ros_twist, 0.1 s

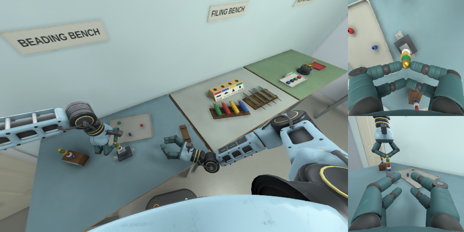R 360 -23 98, 56 83 0, 83 -56 -1, 18, tips 19 -17 132, 19 17 131, -19 17 131, -19 -17 131. L 401 216 118, 0 0 -100, -96 27 0, 10, tips 19 13 109, 19 -13 108, -19 -7 108, -19 6 108. Base. Camera 126 -16 621, 59 -13 -79, -21 -98 0

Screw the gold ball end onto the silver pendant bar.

right_twist: {linear: {x: 0.000, y: 0.000, z: 0.000}, angular: {x: 0.00, y: 0.00, z: 0.00}}
right_gripper: {position: 0.019}
right_thumb: {thumb_x: 0.000, thumb_y: 0.000, thumb_z: 0.000}
right_index: {index_x: 0.000, index_y: 0.000, index_z: 0.000}
right_middle: {middle_x: 0.000, middle_y: 0.000, middle_z: 0.000}
right_ring: {ring_x: 0.000, ring_y: 0.000, ring_z: 0.000}
left_twist: {linear: {x: 0.016, y: -0.021, z: 0.001}, angular: {x: -0.05, y: 0.02, z: -1.09}}
left_gripper: {position: 0.000}
left_thumb: {thumb_x: 0.000, thumb_y: 0.000, thumb_z: 0.000}
left_index: {index_x: 0.000, index_y: 0.000, index_z: 0.000}
left_middle: {middle_x: 0.000, middle_y: 0.000, middle_z: 0.000}
left_ring: {ring_x: 0.000, ring_y: 0.000, ring_z: 0.000}
cmd_vel: {linear: {x: 0.000, y: 0.000}, angular: {z: 0.00}}
